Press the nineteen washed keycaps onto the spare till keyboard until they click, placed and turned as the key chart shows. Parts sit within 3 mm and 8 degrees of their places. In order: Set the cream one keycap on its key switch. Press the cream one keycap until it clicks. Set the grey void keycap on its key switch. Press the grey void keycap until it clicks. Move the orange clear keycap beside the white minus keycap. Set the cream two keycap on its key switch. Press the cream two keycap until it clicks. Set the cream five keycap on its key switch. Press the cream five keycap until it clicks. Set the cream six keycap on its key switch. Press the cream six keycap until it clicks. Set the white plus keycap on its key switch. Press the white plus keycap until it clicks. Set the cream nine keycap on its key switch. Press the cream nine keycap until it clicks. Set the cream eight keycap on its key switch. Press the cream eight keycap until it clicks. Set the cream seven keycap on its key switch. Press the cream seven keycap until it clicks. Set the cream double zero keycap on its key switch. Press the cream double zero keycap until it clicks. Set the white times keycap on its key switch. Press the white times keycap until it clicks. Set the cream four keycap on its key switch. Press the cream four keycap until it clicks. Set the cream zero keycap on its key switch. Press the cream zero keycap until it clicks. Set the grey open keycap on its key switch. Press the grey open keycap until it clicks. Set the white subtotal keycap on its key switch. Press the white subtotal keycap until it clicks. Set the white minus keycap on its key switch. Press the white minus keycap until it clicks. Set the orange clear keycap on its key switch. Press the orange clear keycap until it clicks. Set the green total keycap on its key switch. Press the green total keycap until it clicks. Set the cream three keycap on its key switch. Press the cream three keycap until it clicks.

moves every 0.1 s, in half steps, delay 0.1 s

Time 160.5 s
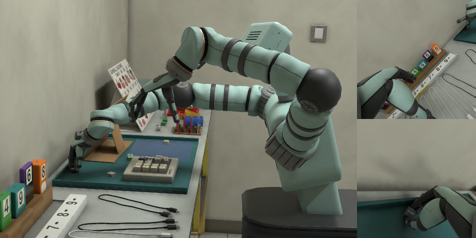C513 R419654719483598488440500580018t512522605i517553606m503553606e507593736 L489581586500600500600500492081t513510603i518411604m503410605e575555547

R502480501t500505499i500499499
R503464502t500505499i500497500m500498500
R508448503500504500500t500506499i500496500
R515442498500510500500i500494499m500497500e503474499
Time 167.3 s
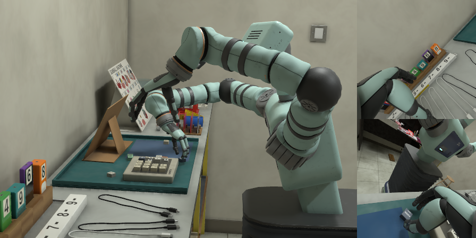C513 R507651757514598512564500423034t513517604i518563606m503564605e551599794 L489581586500600500600500492081t513510603i518411604m503410605e574555547

R504496500496408502500
R504496500496408502500
R504496500494408501500
R504496500494408501500
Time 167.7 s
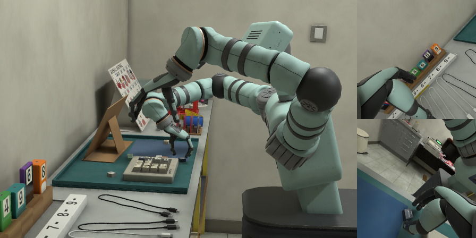C513 R507651757502599514598500481035t513516604i518563606m503563605e543593790 L489581586500600500600500492081t513510603i518411604m503410605e575555547

R506496502494408498500
R506498502494408498500
R503498502494408498500
R503496502495408497500
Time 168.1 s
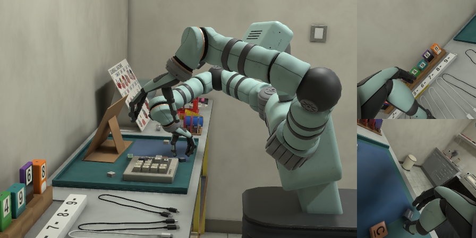C513 R507651758495599508587500549035t513516604i518563606m503563605e540586787 L489581586500600500600500492081t513510603i518411604m503410605e575555547

R503496502496410495500
R503498502496410495500
R503498502499408494500
R503496502499408494500
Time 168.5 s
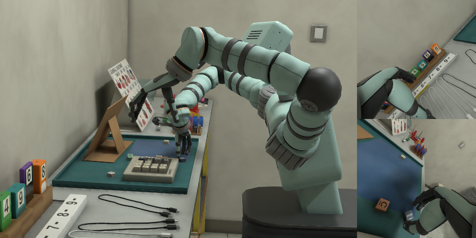C513 R507651758495600502535500594035t513516604i518563606m503563605e543579787 L489581586500600500600500492081t513510603i518411604m503410605e574555547

R502496501499410494500
R502498501500416496500
R503498499500430496500
R504496500501448498500
